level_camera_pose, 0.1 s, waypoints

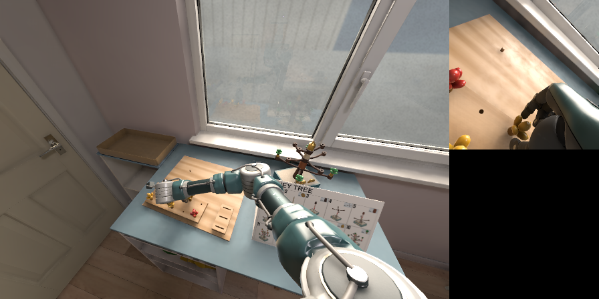R -177 653 416, 5 100 2, 35 -3 94, 19, tips 15 23 125, 15 71 125, 7 44 74, -10 40 66, -21 39 59. Base. Head -30 40. Camera 1617, 0 64 76, 100 0 0
R456663354505600502535497594019t500500500i500500500m500500500r500500500l500500500 B500500500 E500500

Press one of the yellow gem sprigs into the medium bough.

R456664354506600501536497593011t500506500i500495500 E502500
